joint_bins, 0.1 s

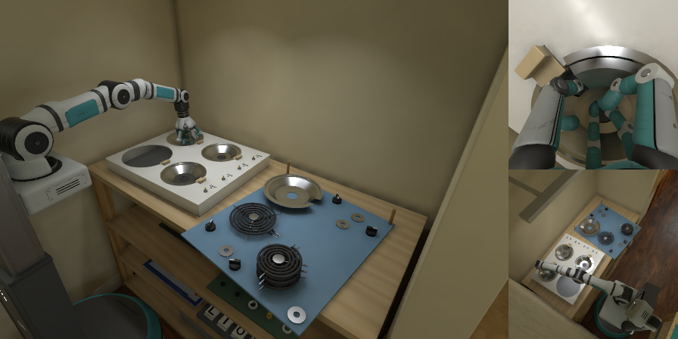R joints -6 77 34 -8 71 -72, 793 45 36, -4 -14 -99, 14 98 -15, 25, tips 0 -32 150, 28 -8 111, 8 12 149, -7 13 148, -27 -8 109. Torso joints 773. Base. Camera -290 -1012 761, 74 44 -51, 52 -85 2

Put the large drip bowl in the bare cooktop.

128 129 126 128 129 128 47 128 127 128 128 128 128 128 128 128 127 129 128 128 128 128 128 128 128 128
